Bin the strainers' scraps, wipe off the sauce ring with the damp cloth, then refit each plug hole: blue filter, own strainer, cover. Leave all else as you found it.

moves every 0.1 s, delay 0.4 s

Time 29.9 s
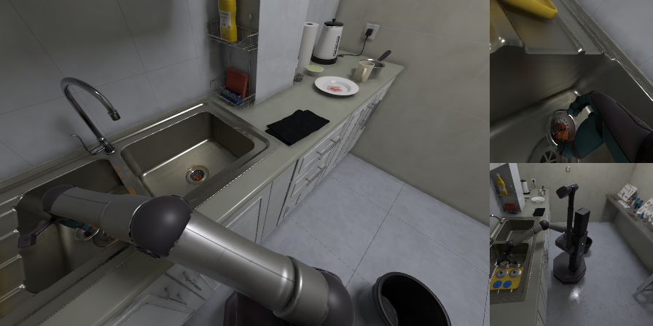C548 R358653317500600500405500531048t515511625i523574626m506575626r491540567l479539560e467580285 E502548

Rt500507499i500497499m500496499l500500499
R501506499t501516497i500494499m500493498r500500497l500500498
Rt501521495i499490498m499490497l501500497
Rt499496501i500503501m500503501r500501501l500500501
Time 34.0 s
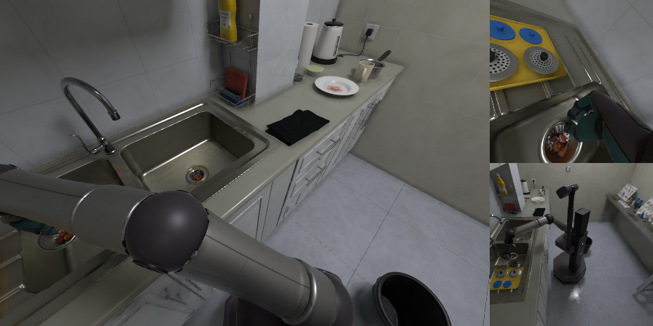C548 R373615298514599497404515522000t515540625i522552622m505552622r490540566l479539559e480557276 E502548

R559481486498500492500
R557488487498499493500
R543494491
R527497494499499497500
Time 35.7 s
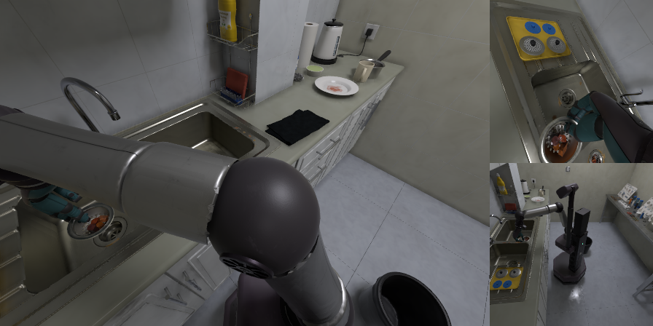C548 R414595298531595492409532525000t515540625i522552622m505552622r490540566l479539559e509537272 E502548

R556499548501511497500
R556500548500511497500
R556499548500512497500
R556499548501512497500
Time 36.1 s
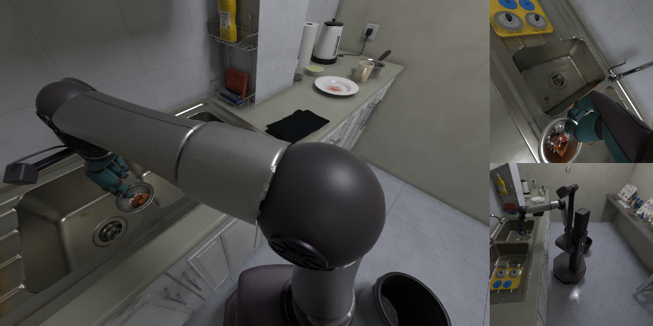C548 R432595314533594488414535537000t515540625i522552622m505552622r490540566l479539559e519533272 E502548

R558499547501512497500e507498501
R559500545501511497500e505499502
R560500543501511497500
R561500541501511497500
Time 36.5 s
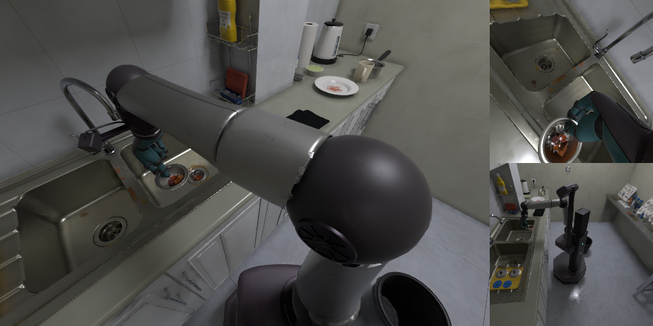C548 R450595331534593484421537548000t515540625i522552622m505552622r490540566l479539559e525532272 E502548

R563500538501512497500
R565500536500512497500
R567500533500512497500
R568500531501512497500
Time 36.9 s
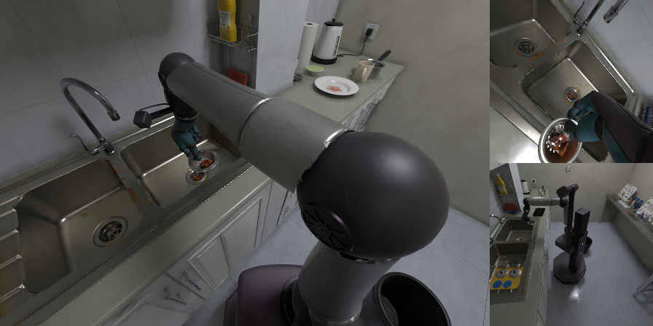C548 R471595348534592479430539560000t515540625i522552622m505552622r490540566l479539559e527531273 E502548

R569501527501512497500
R569501525501512497500
R571501522501512497500
R571501520501512497500
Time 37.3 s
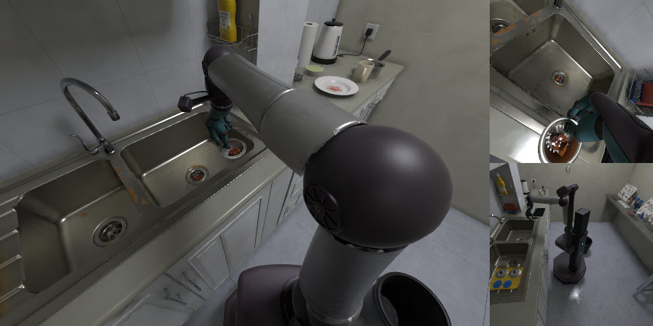C548 R490595359534591475439541568000t515540625i522552622m505552622r490540566l479539559e529531275 E502548

R572501517500512497500
R573501514500511497500
R574501511500511497500e502503512
R574501509501511497500e502503513
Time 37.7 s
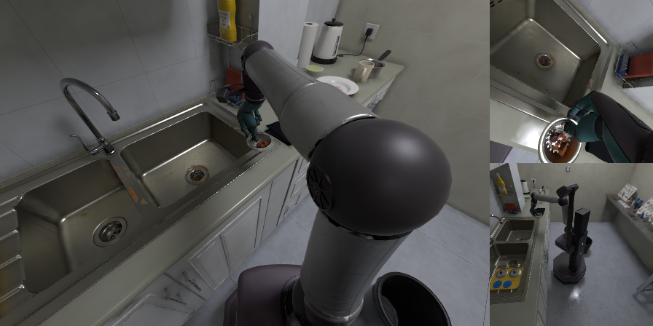C548 R515596369533590471452542577000t515540625i522552622m505552622r490540566l479539559e531531278 E502548

R574501508501511497500
R574502508501512497500
R574502508501512497500
R574502508501512497500
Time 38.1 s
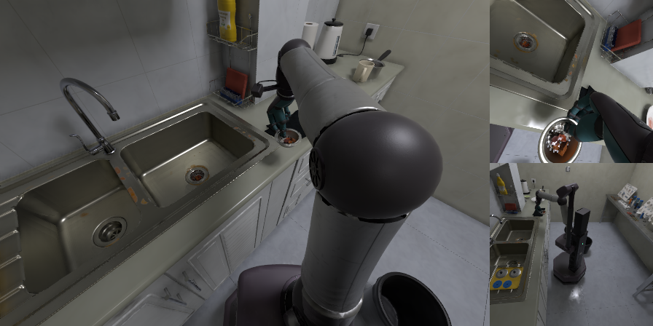C548 R536596373532589467462544582000t515540625i522552622m505552622r490540566l479539559e532532281 E502548

R574501508501511497500
R574502507500511497500
R574503504500511497500
R574505500500511497500
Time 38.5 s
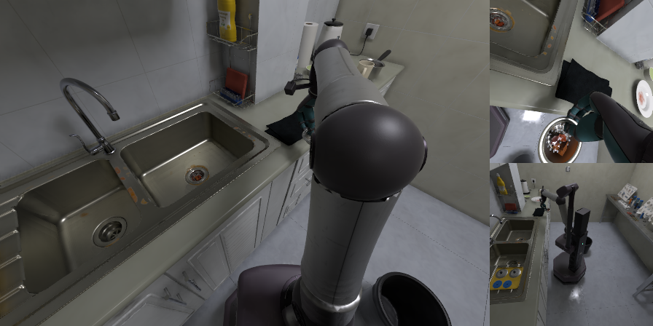C548 R560597376530588463475544586000t515540625i522552622m505552622r490540566l479539559e533534287 E502548

R572508492501510496500e517511522
R569512483501509494500
R563516472500506492500
R558520463499503491500
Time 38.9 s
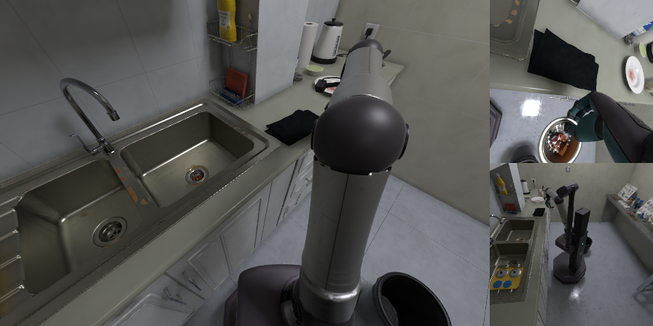C548 R587598379527587459490545589000t515540625i522552622m505552622r490540566l479539559e539538300 E502548

R552522455499501490500
R547524451499500490500
R545525448498500490500
R544525448498499490500
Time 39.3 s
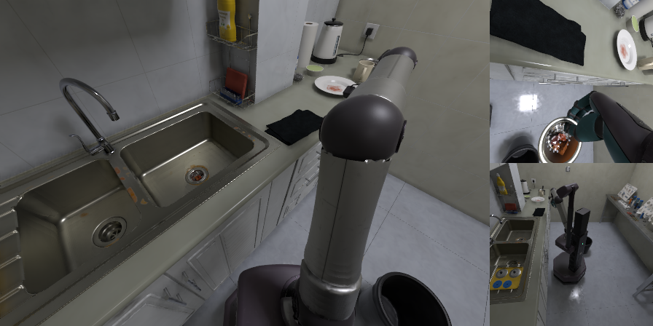C548 R610602374529586457501545590000t515540625i522552622m505552622r490540566l479539559e544539302 E502548

R544525448498500490500
R544525448499500490500
R544526448499500490500
R544526447499500490500
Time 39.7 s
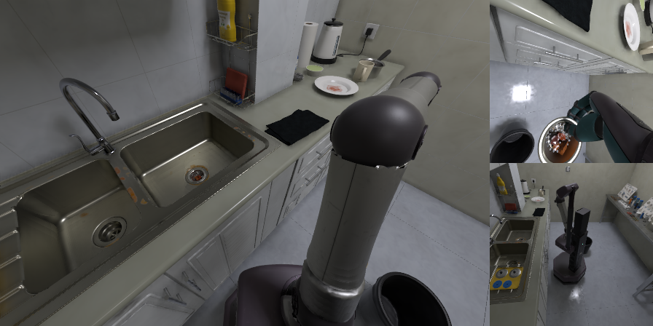C548 R626610358538581456506546589000t515540625i522552622m505552622r490540566l479539559e546537298 E502548

R543526447498500490500e513501500
R543525448498500490500e517502501
R544525448498500490500e521503501
R544525447498499490500e526504498
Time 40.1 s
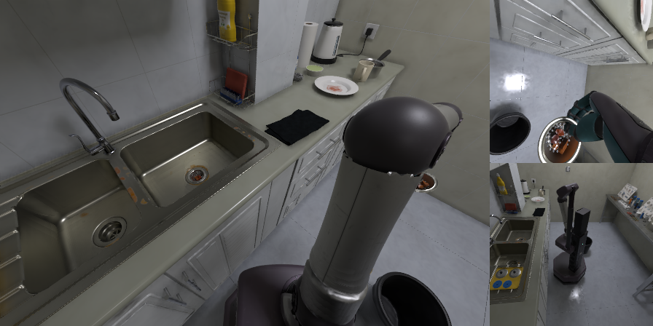C548 R640618343545577455511546588000t515540625i522552622m505552622r490540566l479539559e548536295 E502548

R544526447499499490500
R544526447499500490500
R544526448499500491500
R544528448499500492500
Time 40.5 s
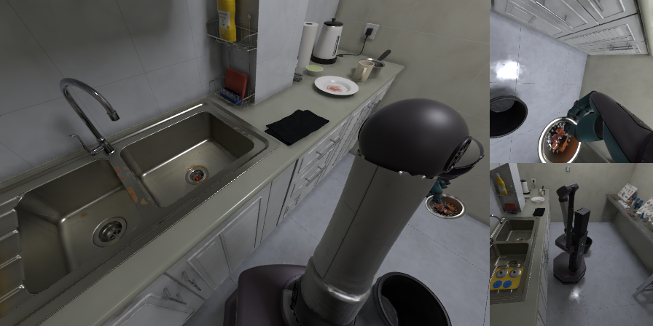C548 R657627324554569453517546587000t515540625i522552622m505552622r490540566l479539559e556537295 E502548

R543529449499500492500
R542531449499500491500
R541534451498500491500
R538535455499500491500
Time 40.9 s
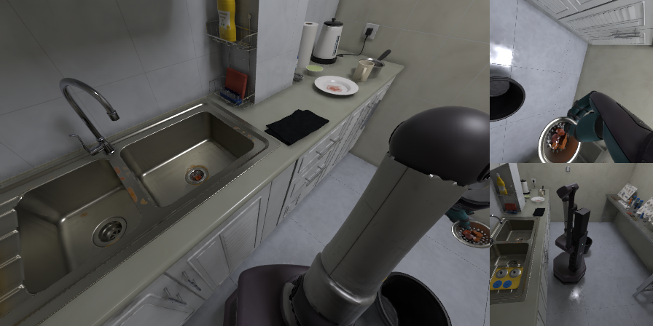C548 R672636307562563452521546587000t515540625i522552622m505552622r490540566l479539559e569539292 E502548

R527526468499500493500
hold
hold
R500500499
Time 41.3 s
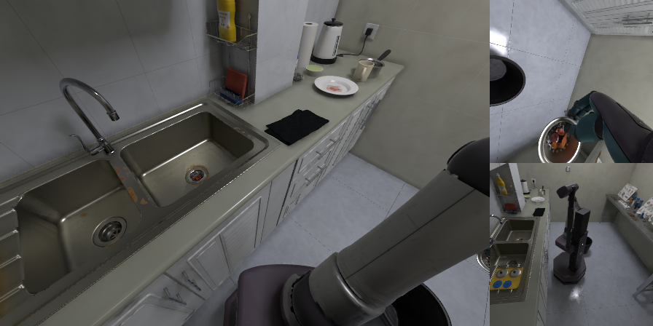C548 R687647291567556451525545586000t515540625i522552622m505552622r490540566l479539559e586544280 E502548

hold
hold
R510516488500500496500
R519532478499500491500
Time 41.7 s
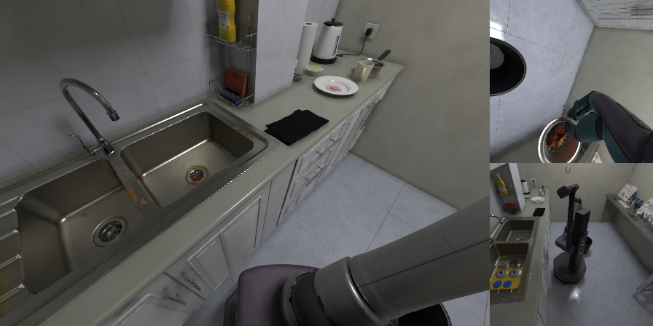C548 R692652285570552451528544585000t515540625i522552622m505552622r490540566l479539559e591546276 E502548

R521540474498500485500
R516537481497499479500e540535477
R509532489496499476500e537537487
R505532494496499475500e537543496
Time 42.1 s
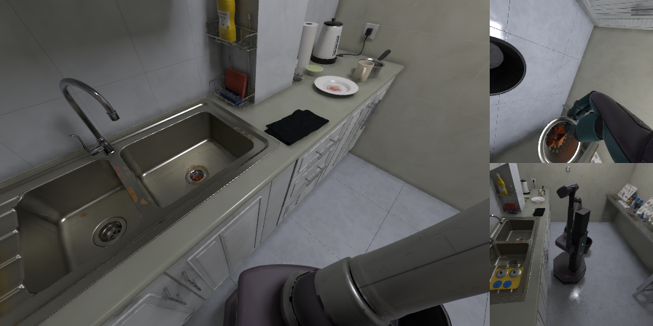C548 R693653284570551451528544585000t515540625i522552622m505552622r490540566l479539559e593547274 E502548

R502536497496500475500e539552504
R501542498496500475500e541564508
R500548499496500475500e540575512
R500552499495499474500e537586512
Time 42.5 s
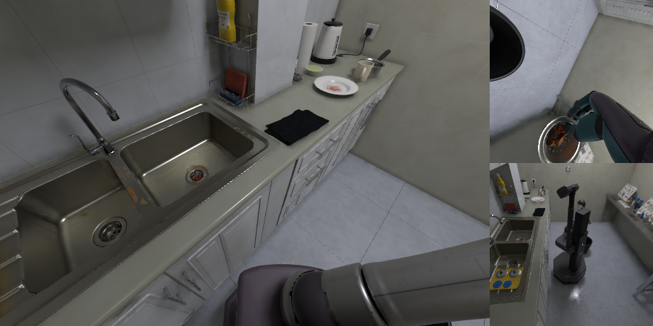C548 R700665277579535449536540584000t515540625i522552622m505552622r490540566l479539559e606558267 E502548

R500548500495499474500
R500541499495500474500
R500529500496500475500
R500520500496500475500
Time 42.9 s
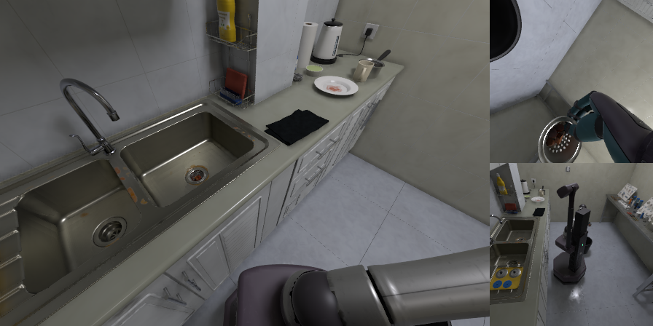C548 R701680276585506448548530583000t515541625i522552622m505552622r490540566l479539559e622584270 E502548

R500512500496500475500
R501509499496500475500
R501506500496499475500e496558503
R501505500496499475500e493557500
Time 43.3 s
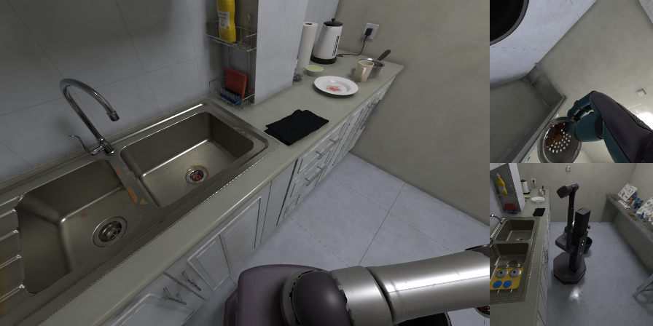C548 R702692276583479449555519581000t515541625i522552622m505552622r490540566l479539559e628610274 E502548

R501503499496500475500
R501501499496500476500
R500500500497500483500
hold
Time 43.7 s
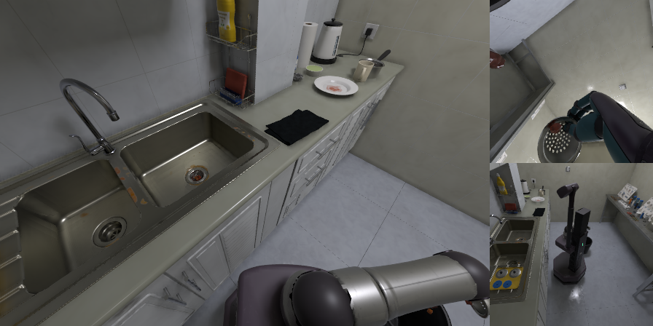C548 R702694276574454451558507581000t515541625i522552622m505552622r490540566l479539559e627629276 E502548

hold
hold
hold
hold
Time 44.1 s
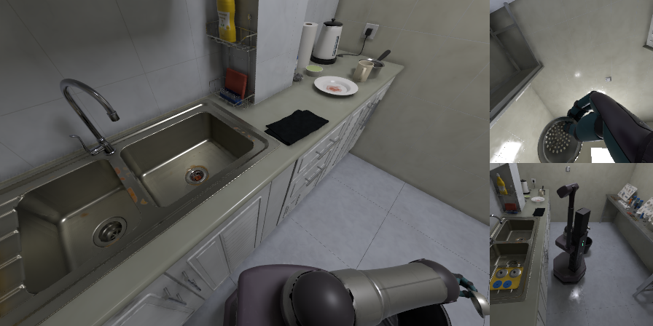C548 R699693273561436453558495581000t515541625i522552622m505552622r490540566l479539559e621642272 E502548

hold
R499499500
R498499500
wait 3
R499499499501500507500
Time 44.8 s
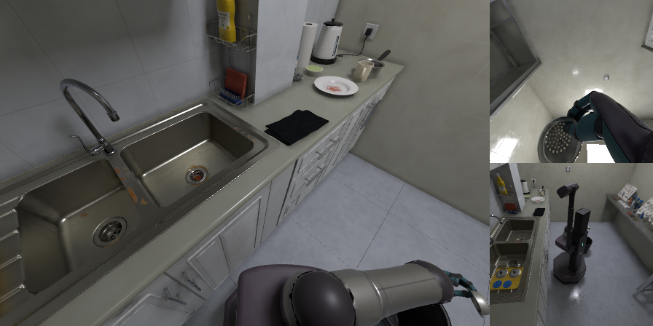C548 R699693273560435453558495581000t515541625i522552622m505552622r490540566l479539559e620642272 E502548

R498498499502500515500
R497497500503500521500
R497496500504500524500
R496494500504499524500e508444495
R496491500504499524500
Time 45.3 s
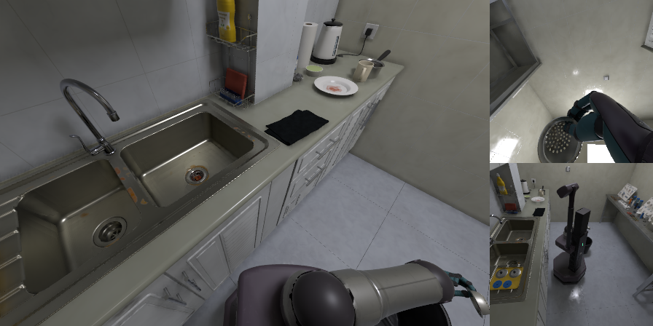C548 R698693273562438453558497581000t515541625i522552622m505552622r490540566l479539559e622638272 E502548

R496490500504498524500
R497488501503497525500
R497483500503497525500
R496475499503498525500e490431489
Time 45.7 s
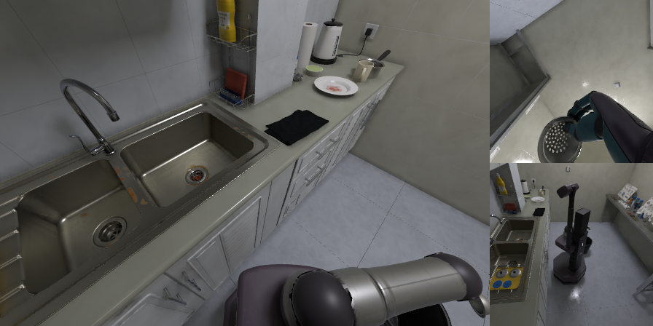C548 R698693273575455451558508581000t515541625i522552622m505552622r490540566l479539559e624625272 E502548

R496462499503498524500e482421487
R496452500503498524500e473414486
R496447501503498525500e465414487
R496447500503499525500e459420487
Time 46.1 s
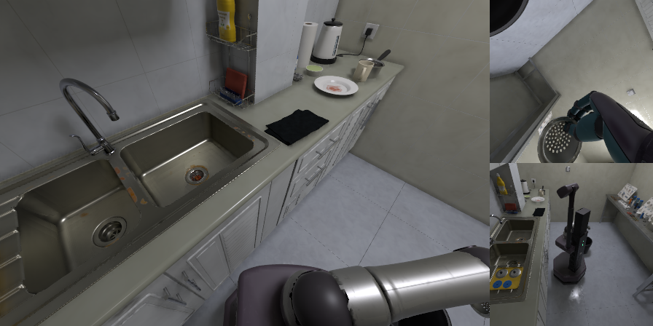C548 R701690276586483453550522584000t515541625i522552622m505552622r490540566l479539559e627600273 E502548

R495454500502498525500
R495461502502498525500
R493466505502498525500
R491466508502499524500
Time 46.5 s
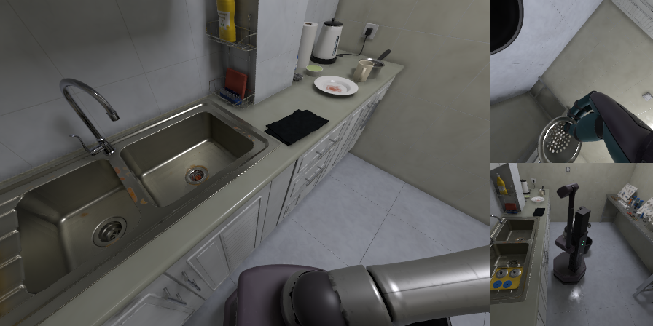C548 R700676277589509454541532585000t515541625i522552622m505552622r490540566l479539559e617572268 E502548

R484462515502499522500
R477456524502499519500
R470454533501499516500
R464455539501499513500
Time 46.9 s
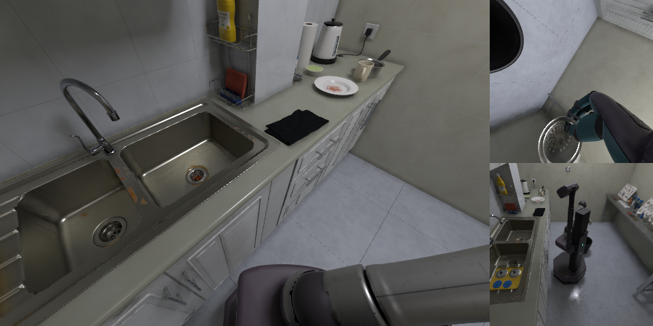C548 R698665278583534457529540587000t515540625i522552622m505552622r490540566l479539559e604555265 E502548

R461459544500500511500
R458462546501500510500
R457466548501500509500
R456468548501500508500
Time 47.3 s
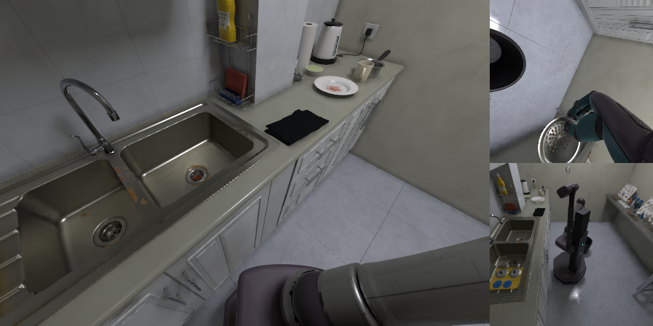C548 R691651286575552458518544588000t515540625i522552622m505552622r490540566l479539559e590544268 E502548

R456470549500500508500
R456471550500500508500
R456472550500500509500
R456473550500500509500
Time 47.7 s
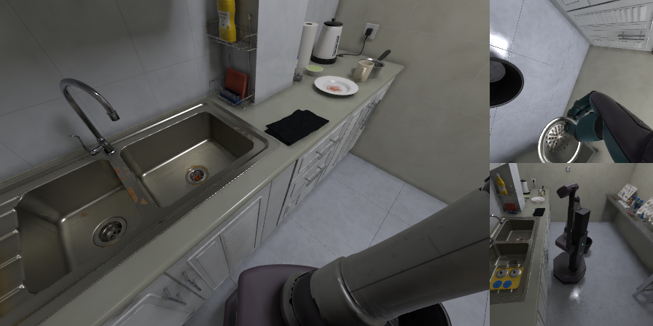C548 R677640301569560459513545588000t515540625i522552622m505552622r490540566l479539559e574537277 E502548

R456473550500500510500
R456473550500499510500
R456473550501499510500
R456473550501499510500
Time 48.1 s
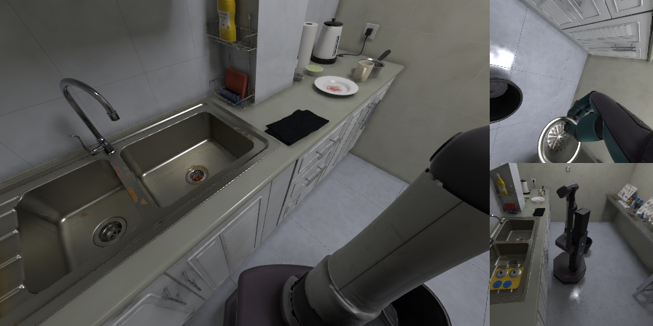C548 R662630318563567460508546588000t515540625i522552622m505552622r490540566l479539559e562534281 E502548

R456474550501500510500
R456474550500500510500
R455474551500500510500
R456473551500500510500
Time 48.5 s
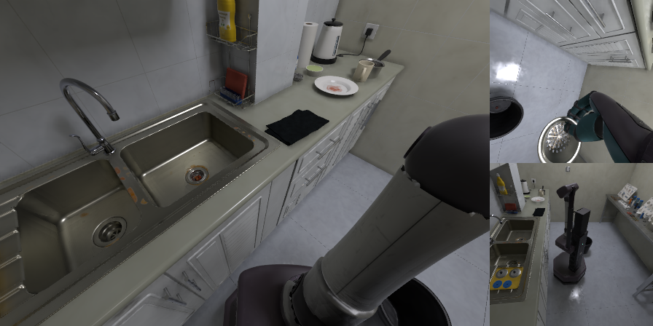C548 R647622334555573460502546589000t515540625i522552622m505552622r490540566l479539559e557533282 E502548

R456473550500499510500
R456474550501499510500
R454474548501499510500
R451476544501499510500
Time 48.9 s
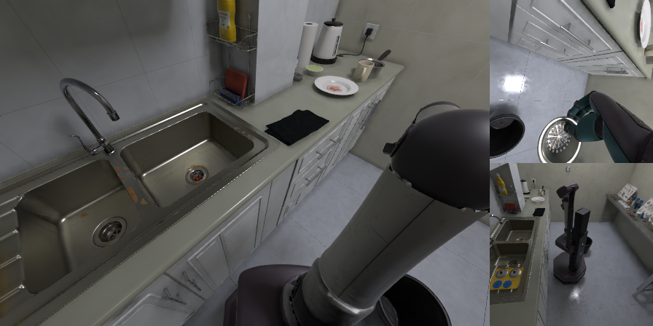C548 R632614351547579461497546589000t515540625i522552622m505552622r490540566l479539559e555534286 E502548

R443481532500498508500
R435487519501496506500
R429491509501495505500
R427493505501494504500
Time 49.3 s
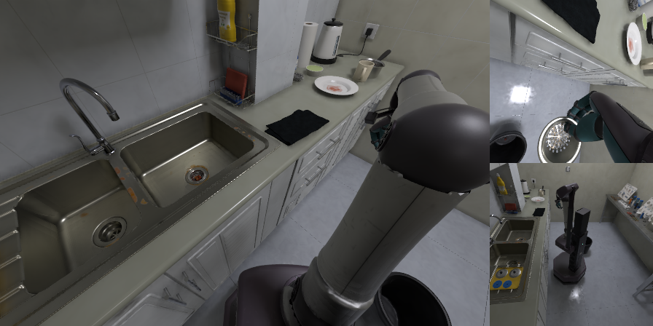C548 R619606366539584461491545589000t515540625i522552622m505552622r490540566l479539559e556535290 E502548

R426495503501494504500
R426495502501495504500
R426495499501495504500
R427495497500495504500
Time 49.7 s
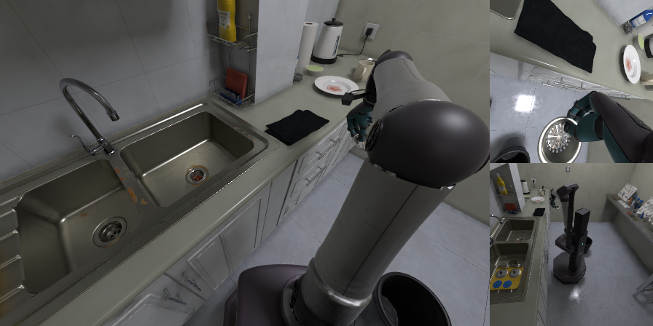C548 R595601375534587464484543589000t515540625i522552622m505552622r490540566l479539559e550534289 E502548

R427496494500494504500
R427496491500494504500
R427496486501494505500
R428497482501494505500
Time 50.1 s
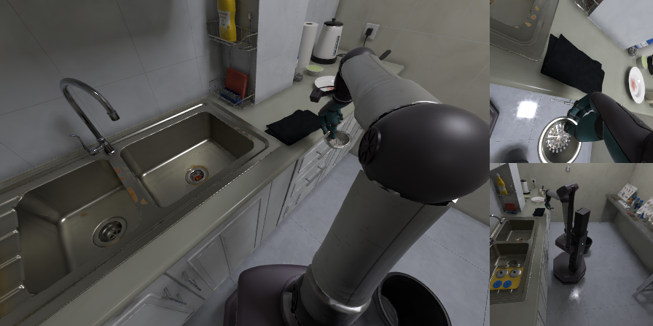C548 R570600376532589467476542588000t515540625i522552622m505552622r490540566l479539559e545532283 E502548

R430497477501493505500
R432498472501493505500
R435499466501493505500
R437500461501493505500
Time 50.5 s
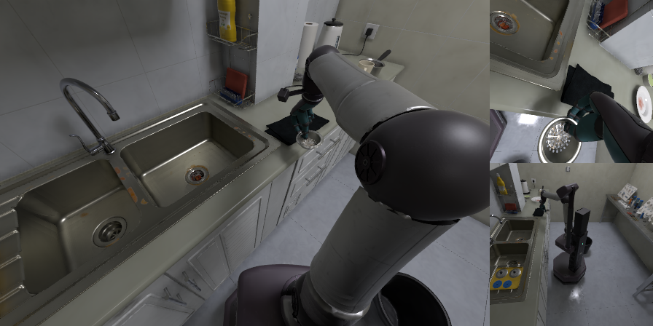C548 R546599373530590469468540586000t515540625i522552622m505552622r490540566l479539559e542531277 E502548

R440501456501493505500
R446501455501493505500
R463501466
R481500481
